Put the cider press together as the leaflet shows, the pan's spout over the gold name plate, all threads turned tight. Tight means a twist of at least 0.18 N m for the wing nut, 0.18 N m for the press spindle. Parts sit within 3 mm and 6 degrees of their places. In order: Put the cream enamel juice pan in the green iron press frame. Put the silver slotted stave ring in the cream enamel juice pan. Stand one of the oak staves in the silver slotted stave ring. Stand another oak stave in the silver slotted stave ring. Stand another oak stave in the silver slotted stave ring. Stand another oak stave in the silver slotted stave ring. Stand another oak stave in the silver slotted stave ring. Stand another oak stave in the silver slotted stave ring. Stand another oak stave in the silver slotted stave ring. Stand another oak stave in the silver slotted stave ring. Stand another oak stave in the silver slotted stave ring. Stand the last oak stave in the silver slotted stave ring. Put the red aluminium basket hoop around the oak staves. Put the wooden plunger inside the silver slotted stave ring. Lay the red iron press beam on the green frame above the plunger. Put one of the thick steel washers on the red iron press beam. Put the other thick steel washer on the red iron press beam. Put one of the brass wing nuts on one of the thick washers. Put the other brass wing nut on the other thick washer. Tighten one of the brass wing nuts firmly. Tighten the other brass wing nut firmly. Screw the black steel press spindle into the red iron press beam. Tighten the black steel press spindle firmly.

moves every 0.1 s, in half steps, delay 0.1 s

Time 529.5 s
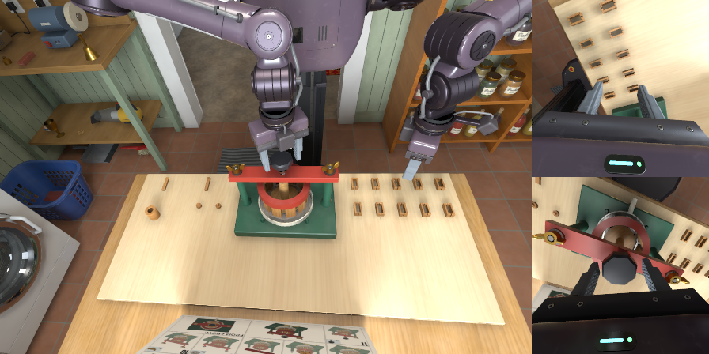C552 R496630358500600500588500547066e431536383 L569638354500600500453500412054e628545392

R499498502500394500500e510480506
R499500502500392500500
R499498502500390500500e511478509
R497498503500390500500
R497498503500390500500e512478510
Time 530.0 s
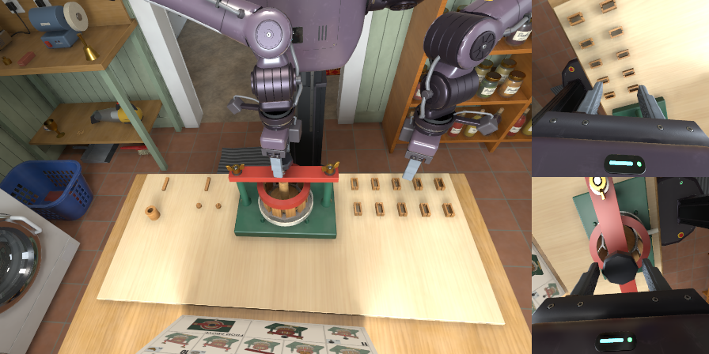C552 R496630358500600500503500600066e433531386 L569638354500600500453500412054e628545392

R497498503500390500500
R497498503500392500500
R497500503500392500500e515478510
R499500502498390499500
R500498503500390500500e518476513
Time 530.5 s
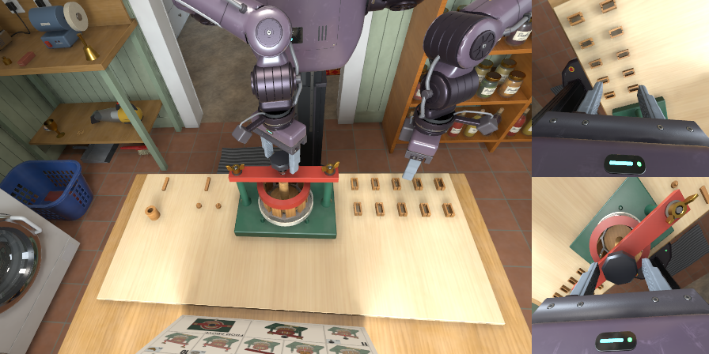C552 R496630358500600500415500552066e437524389 L569638354500600500453500412054e628545392

R497498503500392500500
R499498502500392500500e518478513
R499498502501390498500
R497498503501390498500
R497500503498390499500e509492505
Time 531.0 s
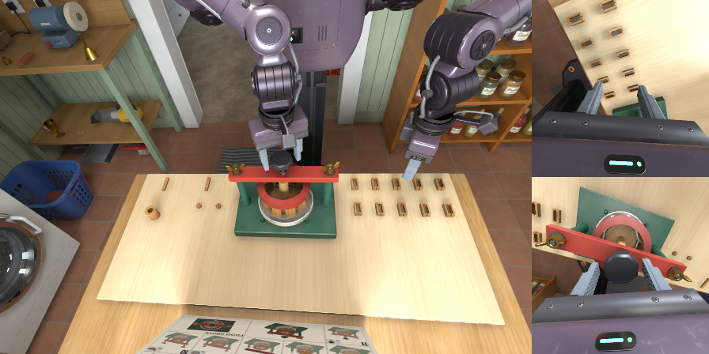C552 R496630358500600500413500451066e442518393 L569638354500600500453500412054e628545392

R497500503498392499500e506498499
R497498503500392500500e503502497
R499498502500390500500
R499498502500390500500e503502497
R499498504500390500500
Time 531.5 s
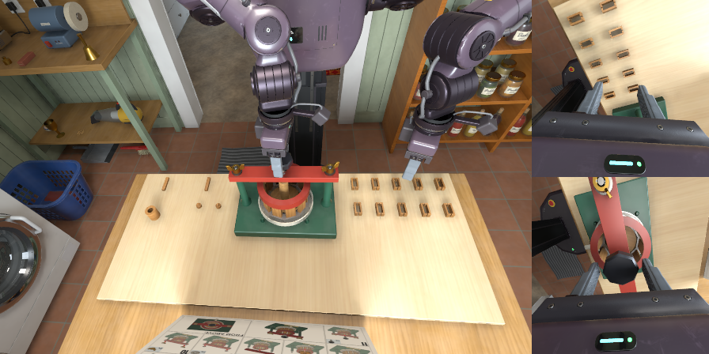C552 R496630358500600500500500400066e442517394 L569638354500600500453500412054e627545392

R497500503501392498500e500504497
R499500502500392500500e495508493
R499498502500390500500e501504496
R497498503500398500460
R497498503500438500460
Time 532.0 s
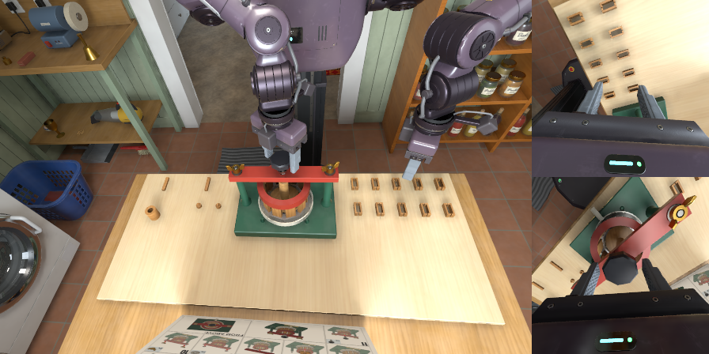C552 R496630358500600500586500448066e443517394 L569638354500600500453500412054e627545392

R497500503500480500460
R499500502
R499500502500500500460
R499500502500500500490
R499500502500500500490
R499500502500500500490
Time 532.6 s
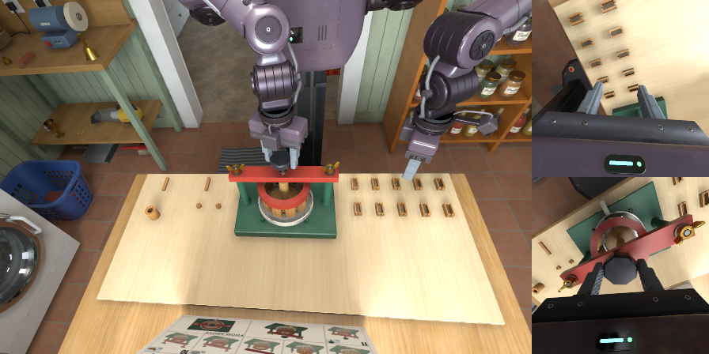C552 R496630358500600500590500457053e444517394 L569638354500600500453500412054e627545392

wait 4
R499500502500546500500
R499500502500594500500
R499500502500608500500
R497500503500608500500e484522484
R497500503500608500500
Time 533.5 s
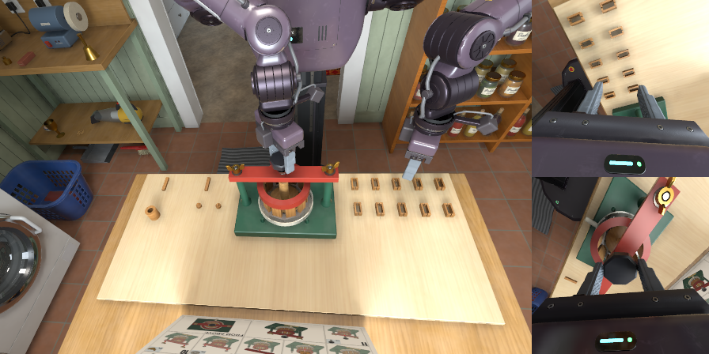C552 R496630358500600500534500406053e439521391 L569638354500600500453500412054e628545392

R497500503500608500500
R497500503500608500500
R497500503500608500500e489522485
R496500505500608500500
R498500506500608500500
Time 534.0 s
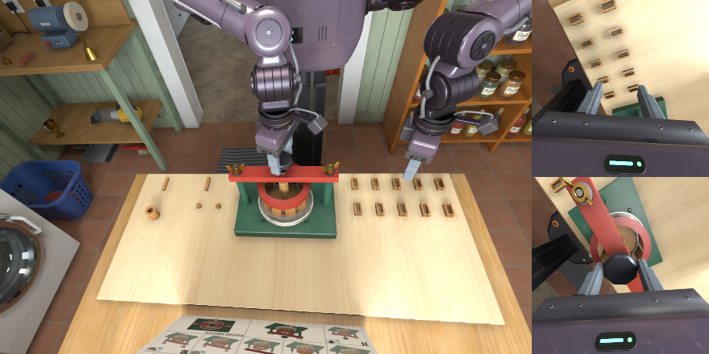C552 R496630357500600500436500423053e435528387 L569638354500600500453500412054e628544392

R498500506500608500500e492522488
R498500506500608500500
R498500506500608500500
R498500506500608500500
R499500507500608500500e498520490
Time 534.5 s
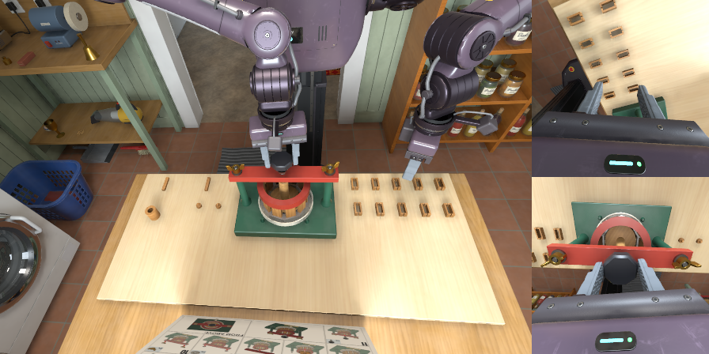C552 R496630357500600500401500517053e431534384 L569638354500600500453500412054e628545393

R501500506500608500500
R501500506500608500500
R501500506500608500500e503502497
R501500506501608498500e507494501
R501500506501608498500e503504497
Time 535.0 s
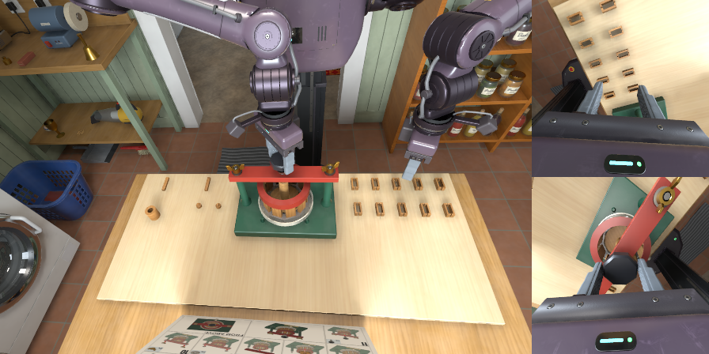C552 R496630357500600500465500594053e431536384 L569638354500600500453500412054e628545393

R502500504501608498500e504500498
R502500504500608500500
R502500504500608500500e499510494
R502500504501608498500e502498501
R500500503498608499500
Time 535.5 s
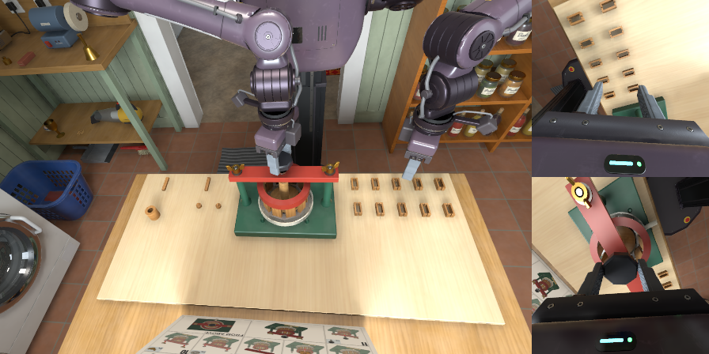C552 R496630358499600500564500577053e431537383 L569638354500600500453500412054e628545393

R500500503498600499513e495514493
R500500503500562500500
hold
hold
R499498502498500499500
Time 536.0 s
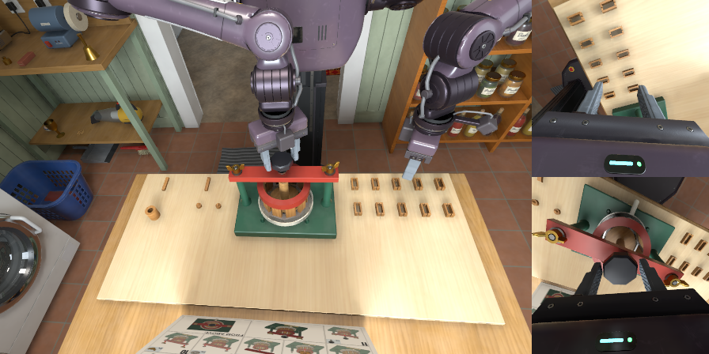C552 R496631358500600500592500539066e430538382 L569638354500600500453500412054e628544392

R499498502
R499498502500492500500
R499500502500452500500
R497500503500412500500e508484506
R497498503500394500500
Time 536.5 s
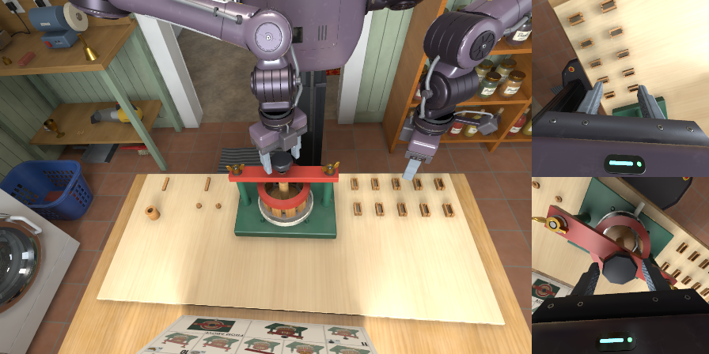C552 R496631358500600500573500568066e431537383 L569638354500600500453500412054e628545392

R499498502500392500500
R497500503500390500500e512478507
R499498502500390500500
R499498504500390500500
R497498503500392500500e512478510
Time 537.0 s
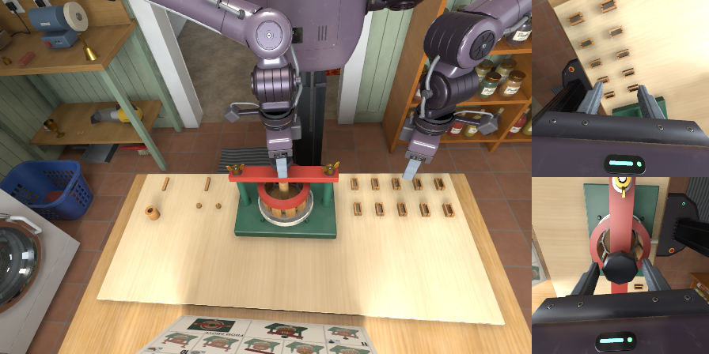C552 R496631358500600500476500597066e433531386 L569638354500600500453500412054e628545392

R497498503500392500500
R497500503500390500500
R499500502501390498500e515478510
R499498502501390498500
R499498502498390499500
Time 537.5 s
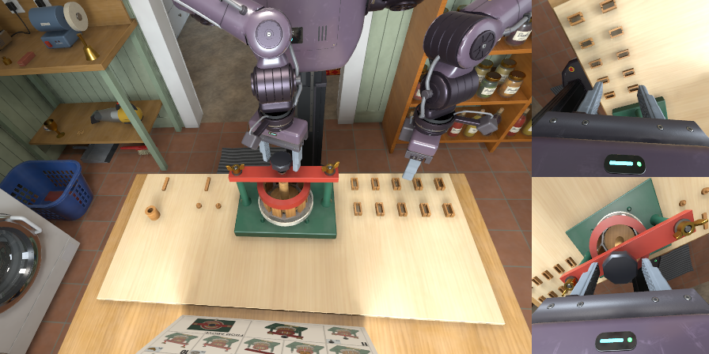C552 R496631358500600501404499527066e437525389 L569638354500600500453500412054e628545392

R497498503498392499500e518478513
R497498503500392500500
R500500503500390500500
R499500502500390500500
R497498503500390500500e509492505
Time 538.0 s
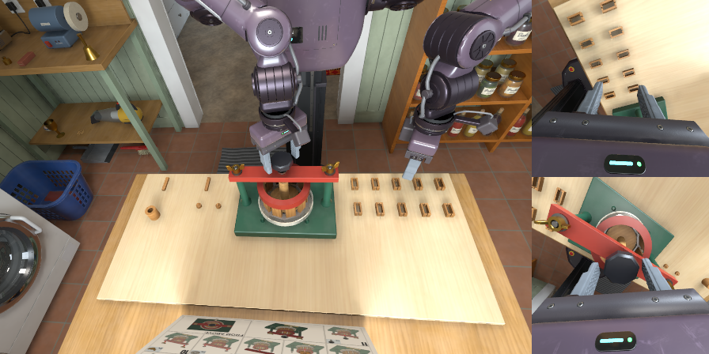C552 R496631358499600500429500430066e442519392 L569638354500600500453500412054e628545392

R497498503501392498500
R497500503501392498500e501500498
R499498502498390499500e498506496
R499498502500390500500e500504497
R497498503500390500500e503502497
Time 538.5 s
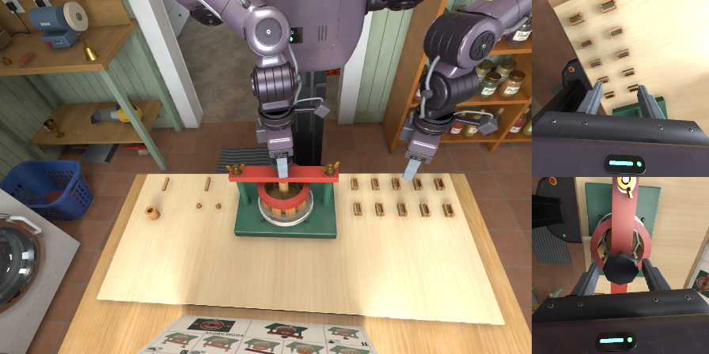C552 R496631358500600500526500403066e442518393 L569638354500600500453500412054e627545392

R497500503500390500500e503500497
R497500503500390500500
R499498502500398500460
R499498502500438500460
R497498503500480500460
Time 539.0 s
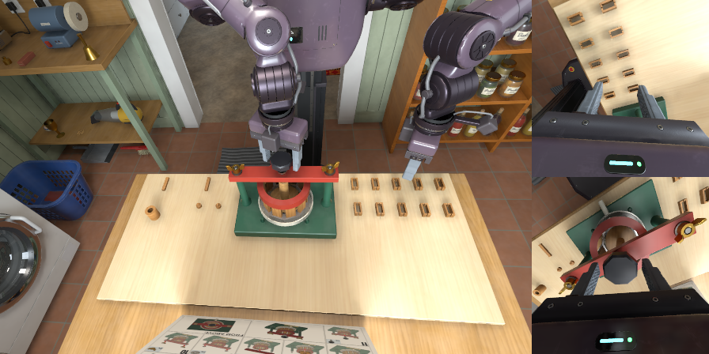C552 R496630358500600500592500461066e445516395 L569638354500600500453500412054e628545392

R497500503
R497500503500502500460
R499500502500502500490
R499500502500500500490
R499500502500500500490
hold
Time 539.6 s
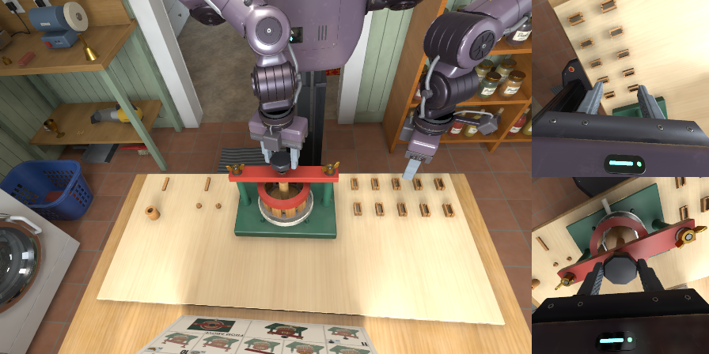C552 R496630358500600500592500462053e445516395 L569638354500600500453500412054e627545392

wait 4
R499500502500546500500
R499500502500594500500
R497500503500608500500
R497500503500608500500e482522485
R497500503500610500500
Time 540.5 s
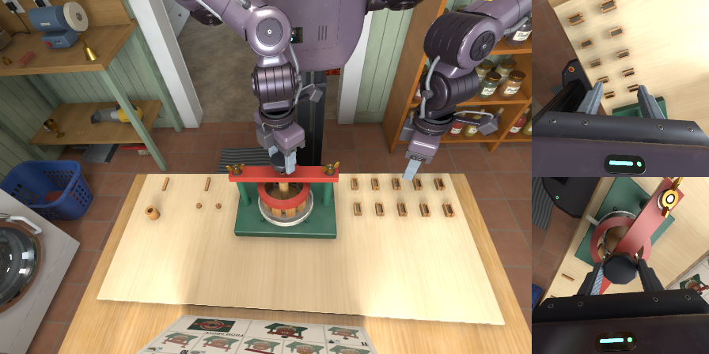C552 R496631358500600500540500408053e440520391 L569638354500600500453500412054e628545392

R497500503498610499500
R497500503498608499500e484524484
R497500503500608500500
R497500503500610500500
R499500504500610500500e489524488
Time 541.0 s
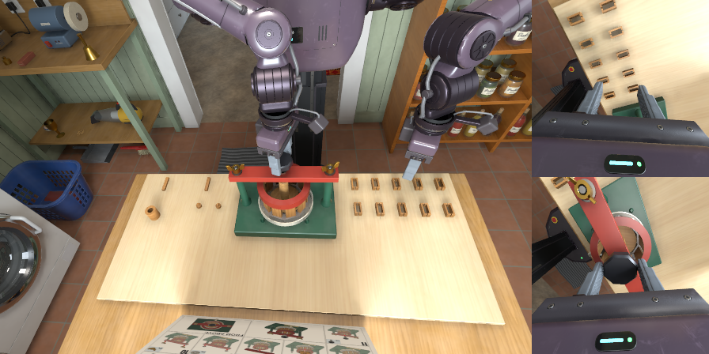C552 R496631357500600500439500421053e435527387 L569638354500600500453500412054e628545392

R498500506500608500500
R498500506500610500500
R498500506500610500500e493522486
R498500506500608500500
R499500504500608500500
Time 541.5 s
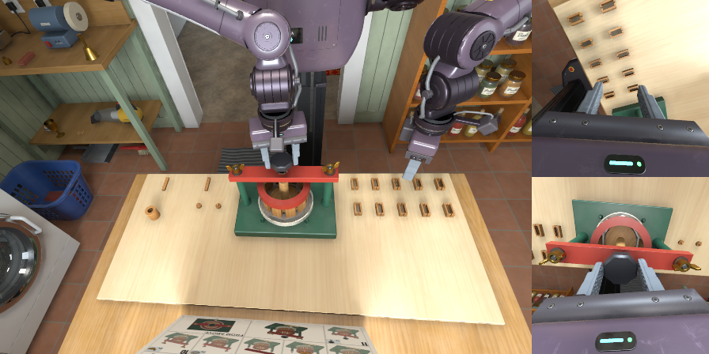C552 R496631357500600500401500513053e432533385 L569638354500600500453500412054e628544393

R501500506500608500500
R501500506500610500500e498520490
R501500506500610500500
R501500506500610500500e504500498
R501500506501608498500
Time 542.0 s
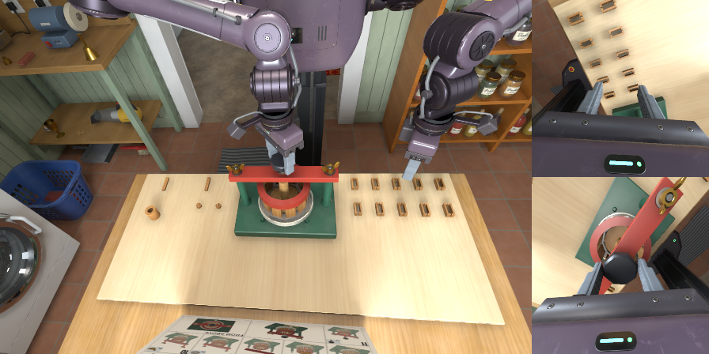C552 R496631357500600500463500593053e430537383 L569638354500600500453500412054e628545393

R502500504501608498500e504502498
R502500504501610498500e507494501
R502500504500610500500
R502500504500608500500e501504496
R500500503500608500500e503498500
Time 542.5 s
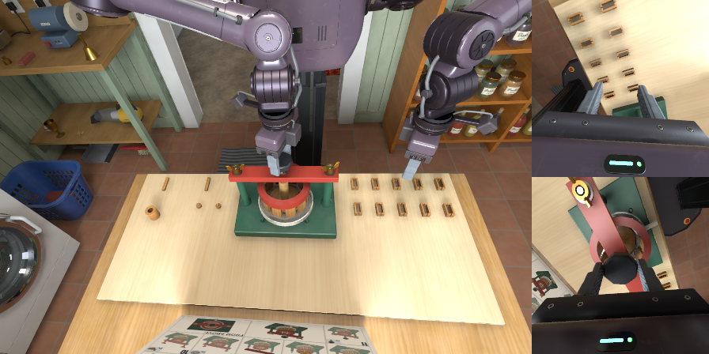C552 R496631358500600500570500571053e431537383 L569638354500600500453500412054e628545392

R500500503500602500513
R500500503500562500500
R500500503498520499500
hold
R500500503500500500500
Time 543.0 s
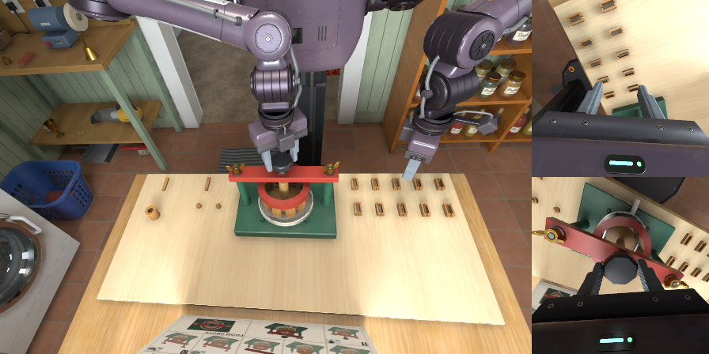C552 R496631358500600500592500540060e430539383 L569638354500600500453500412054e628545393

hold
R499498502500492500500e504494501
R497498500500454500500e505486504
R496500502500412500500
R499500504501394498500e509480508
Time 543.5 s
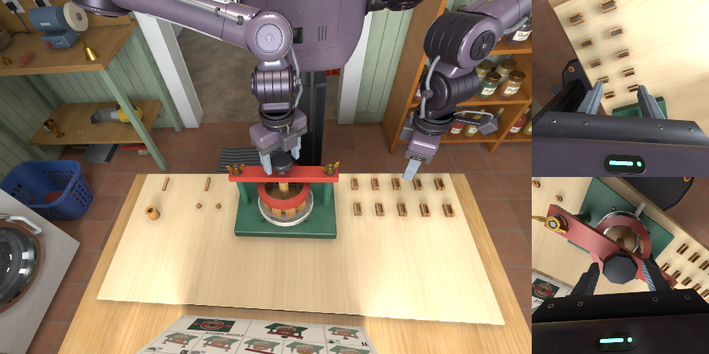C552 R496631358500600500572500569066e431537383 L569638354500600500453500412054e628545392

R497498503500390500500
R499498502500390500500
R500498503500392500500e512480507
R497498503500392500500
R497498503500390500500e514476509
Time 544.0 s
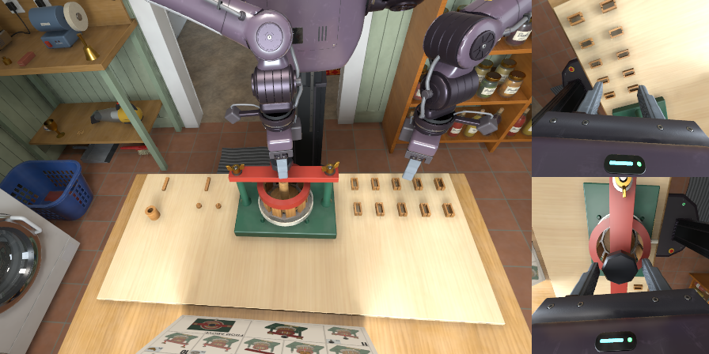C552 R496631358500600500476500597066e434531386 L569638354500600500453500412054e628545393

R497500503498390499500
R497500503498390499500e515478510
R499500502500390500500
R499498502500392500500
R499498502500392500500e518478513
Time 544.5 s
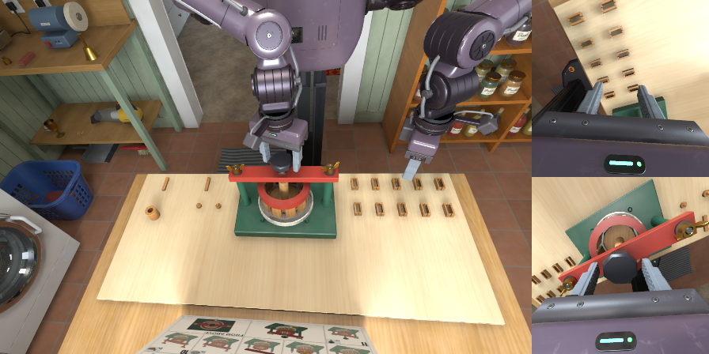C552 R496631358500600500403500526066e438524389 L569638354500600500453500412054e628545392

R497498503500390500500
R497498503500390500500e523478514
R499498502501392498500
R497500503501390498500e509494502
R499500502500390500500
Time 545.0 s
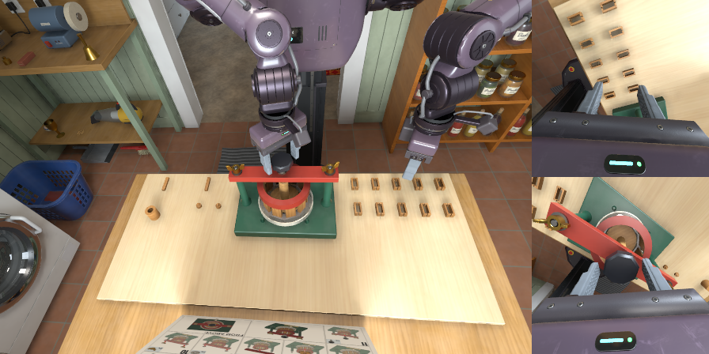C552 R496631358500600500430500428066e442519392 L569638354500600500453500412054e628545392

R497500503500392500500e501502498
R499498502498390499500
R499498502500390500500e500504497
R499498504500392500500e499504494
R497500503501392498500e498504496
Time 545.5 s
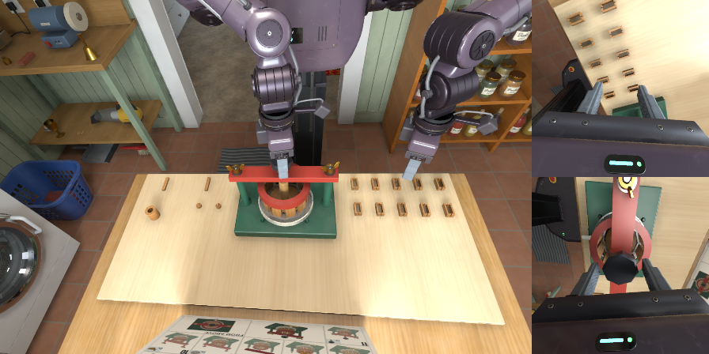C552 R496631358500600500528500404066e442518393 L569638354500600500453500412054e628545392

R497498500500390500500
R499498502500390500500
R499498504500398500460
R499500504500438500460
R497500503500480500460
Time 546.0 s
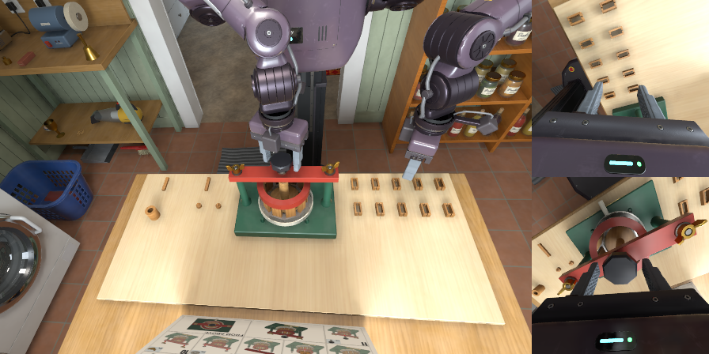C552 R496631358500600500593500462066e446515395 L569638354500600500453500412054e628545392

hold
R497498500500500500460
R497498500500500500490
R497498500498500499490
R497498500498500499490
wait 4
R497498500500548500500
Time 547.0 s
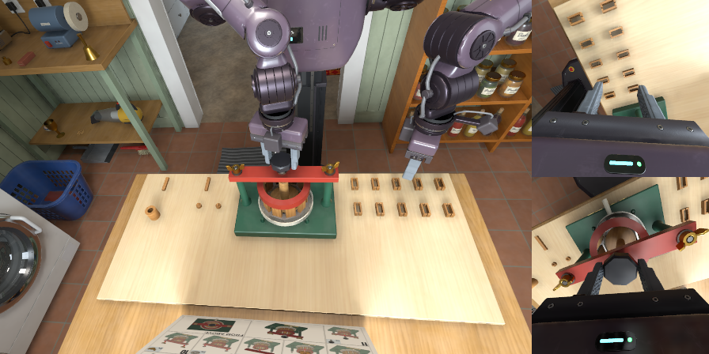C552 R496631358500600500593500464053e446515395 L569638354500600500453500412054e627545392

R497498500500594500500
R497498500500608500500
R497498500500610500500
R496498502500612500500e484522484
R496498502499612502500
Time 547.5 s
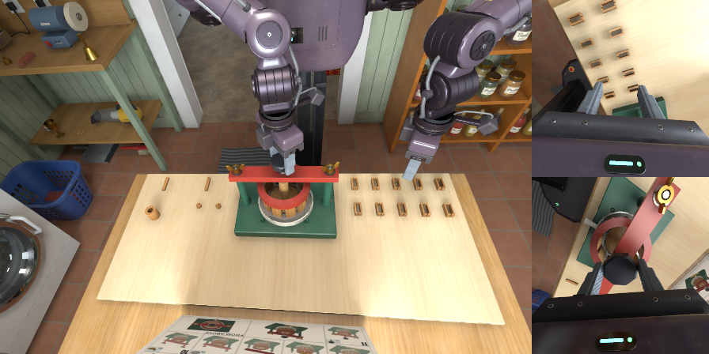C552 R497631358500600500532500405053e440521391 L569638354500600500453500412054e627545392

R496498502499610502500
R496498505500610500500
R496498505500610500500e486522486
R496498505500610500500
R498498506500608500500
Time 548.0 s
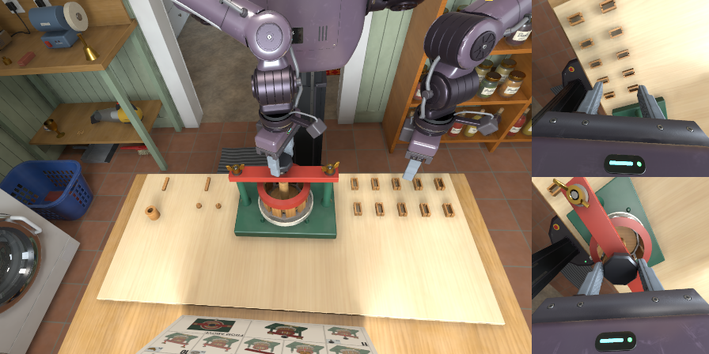C552 R496632357500600500432500426053e435528387 L569638354500600500453500412054e628544392

R498498506500608500500e491524489
R498498506500608500500
R498498506500610500500
R499498507500610500500e495522488
R499498507500608500500
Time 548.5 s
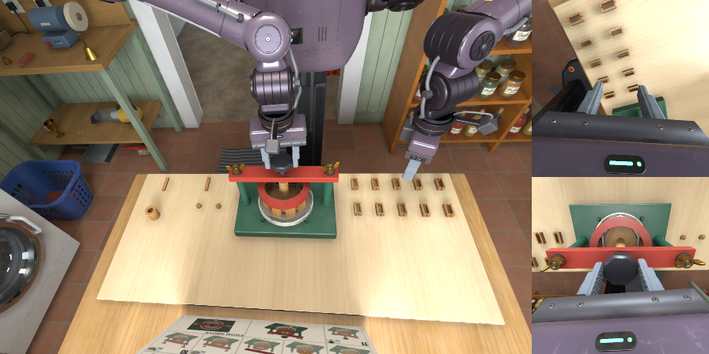C552 R496632357500600500403500523053e432534384 L569638354500600500453500412054e628545393

R499498507500608500500
R501498506500610500500e498520490
R501498506501610498500e504508495
R501498506501608498500e504500498
R502498504500608500500
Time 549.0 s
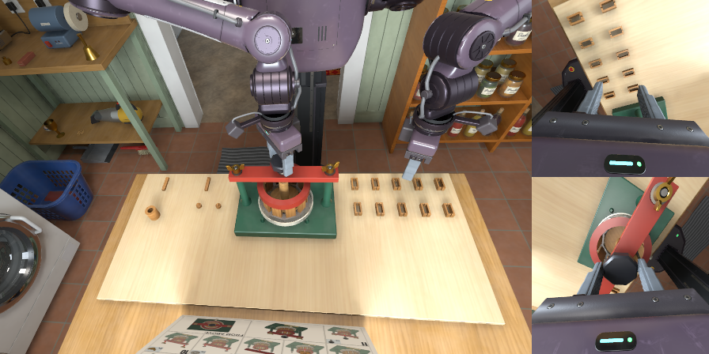C552 R496632357500600500472500596053e430537383 L569638354500600500453500412054e628545393

R502498504500610500500e503502497
R502498504501610498500e504496501
R502498504501608498500
R503498503498608499500e501502498
R502498501498602499513e504494501
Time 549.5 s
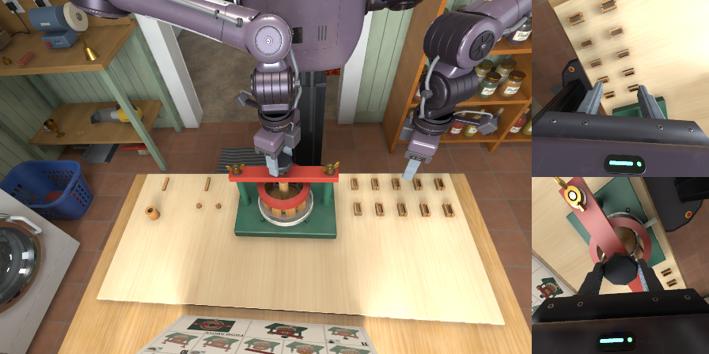C552 R496632358499600500569500572053e431538383 L569638354500600500453500412054e628545392

R502498501498564499500
hold
R502498501500502500500
hold
hold
